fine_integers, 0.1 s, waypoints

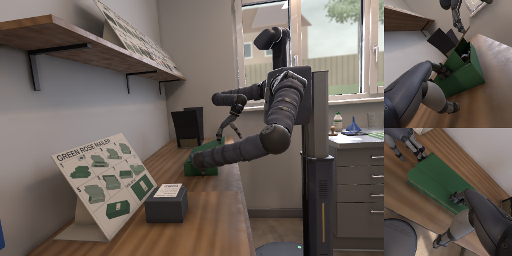R 317 -54 155, -17 0 -99, 99 -1 -17, 96, tips 15 -12 123, 21 105 124, 4 108 125, -12 107 121, -28 105 102. L 467 138 53, 12 -58 -81, -16 79 -59, 71, tips 15 -5 125, 24 -90 125, 7 -92 125, -9 -40 66, -22 -39 59. Base. Camera 340 1214 393, 14 -98 -13, -99 -14 -8
31713,-5409,15485,-21433,-21181,1829,9600,1504,-1222,12291,2109,10536,12422,410,10815,12465,-1247,10670,12141,-2837,10461,10198,46720,13793,5313,-2903,29148,-9566,7131,1484,-469,12466,2405,-9037,12533,671,-9165,12488,-944,-4000,6566,-2159,-3889,5909,0,0,0

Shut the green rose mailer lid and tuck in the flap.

29894,-5408,10732,-21448,-21181,1827,9600,1501,-1231,12342,2111,10558,12429,467,10567,12495,-1254,10716,12203,-2840,10458,10201,46723,13770,4953,-3028,29098,-9546,6941,1497,-463,12485,2373,-8706,12616,660,-8833,12509,-944,-4001,6571,-2138,-3906,5827,19,4,4
